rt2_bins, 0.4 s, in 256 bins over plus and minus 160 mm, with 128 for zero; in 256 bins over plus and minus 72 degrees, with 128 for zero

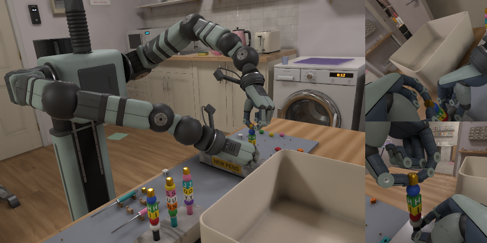R 663 93 67, -6 74 -67, 100 8 0, 2, tips 12 28 104, 13 48 105, 6 37 57, -8 35 50. L 662 101 141, -10 -24 -97, -94 34 1, 2, tips 15 -28 90, 18 -48 91, 5 -37 58, -8 -34 52. Base. Camera 1002 -510 410, -66 68 -32, 74 67 -8

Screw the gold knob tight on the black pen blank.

0 128 128 128 128 128 128 255 128 131 127 129 126 127 128 128 127 128 129 127 128 127 127 128 128 86 255 127 133 130 128 123 131 128 128 128 128 128 128 128 128 128
